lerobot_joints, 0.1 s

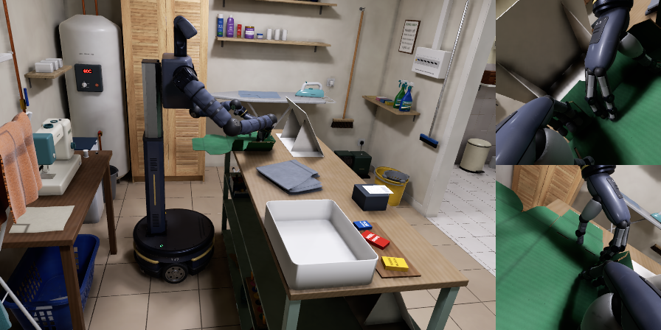R joints 45 22 -55 74 82 -69 -52, 521 -41 14, -11 5 -99, 8 100 4, 96, tips 16 -16 122, 21 104 125, 3 113 124, -12 107 121, -28 103 103. L joints 13 18 -32 111 8 -66 20, 516 80 40, 18 -5 -98, -93 32 -18, 46, tips 15 -17 124, 21 -81 126, 4 -76 126, -12 -77 122, -28 -79 109. Torso joints 782. Base. Camera 2 -2078 769, 20 90 -40, 98 -19 7
{"right_j1.pos": 45.4, "right_j2.pos": 22.5, "right_j3.pos": -54.8, "right_j4.pos": 73.7, "right_j5.pos": 82.0, "right_j6.pos": -68.8, "right_j7.pos": -51.9, "right_grip.pos": 100, "right_thumb_x.pos": 16.4, "right_thumb_y.pos": -16.0, "right_thumb_z.pos": 121.7, "right_index_x.pos": 20.7, "right_index_y.pos": 104.2, "right_index_z.pos": 124.7, "right_middle_x.pos": 3.2, "right_middle_y.pos": 113.0, "right_middle_z.pos": 123.7, "right_ring_x.pos": -12.3, "right_ring_y.pos": 107.0, "right_ring_z.pos": 121.3, "right_little_x.pos": -28.1, "right_little_y.pos": 102.5, "right_little_z.pos": 103.3, "left_j1.pos": 12.9, "left_j2.pos": 18.0, "left_j3.pos": -32.2, "left_j4.pos": 110.9, "left_j5.pos": 7.6, "left_j6.pos": -66.1, "left_j7.pos": 19.9, "left_grip.pos": 48, "left_thumb_x.pos": 14.5, "left_thumb_y.pos": -17.1, "left_thumb_z.pos": 124.4, "left_index_x.pos": 20.9, "left_index_y.pos": -80.5, "left_index_z.pos": 125.8, "left_middle_x.pos": 4.3, "left_middle_y.pos": -76.3, "left_middle_z.pos": 125.7, "left_ring_x.pos": -12.4, "left_ring_y.pos": -77.0, "left_ring_z.pos": 121.7, "left_little_x.pos": -27.5, "left_little_y.pos": -79.3, "left_little_z.pos": 109.4, "t1.pos": 782.1, "forward.pos": 0.0, "left.pos": 0.0, "turn_left.pos": 0.0}

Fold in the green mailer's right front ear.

{"right_j1.pos": 44.6, "right_j2.pos": 21.4, "right_j3.pos": -55.2, "right_j4.pos": 69.7, "right_j5.pos": 82.8, "right_j6.pos": -69.1, "right_j7.pos": -55.3, "right_grip.pos": 98, "right_thumb_x.pos": 9.3, "right_thumb_y.pos": 8.3, "right_thumb_z.pos": 126.6, "right_index_x.pos": 20.7, "right_index_y.pos": 106.0, "right_index_z.pos": 124.4, "right_middle_x.pos": 6.1, "right_middle_y.pos": 88.4, "right_middle_z.pos": 127.7, "right_ring_x.pos": -12.2, "right_ring_y.pos": 106.3, "right_ring_z.pos": 121.3, "right_little_x.pos": -28.8, "right_little_y.pos": 104.5, "right_little_z.pos": 102.0, "left_j1.pos": 15.3, "left_j2.pos": 18.6, "left_j3.pos": -32.8, "left_j4.pos": 107.4, "left_j5.pos": 11.9, "left_j6.pos": -62.2, "left_j7.pos": 16.8, "left_grip.pos": 49, "left_thumb_x.pos": 14.6, "left_thumb_y.pos": -16.9, "left_thumb_z.pos": 124.4, "left_index_x.pos": 21.4, "left_index_y.pos": -80.4, "left_index_z.pos": 125.8, "left_middle_x.pos": 4.4, "left_middle_y.pos": -76.5, "left_middle_z.pos": 125.7, "left_ring_x.pos": -12.4, "left_ring_y.pos": -77.5, "left_ring_z.pos": 121.7, "left_little_x.pos": -27.5, "left_little_y.pos": -79.2, "left_little_z.pos": 109.4, "t1.pos": 780.8, "forward.pos": 0.0, "left.pos": 0.0, "turn_left.pos": 0.0}
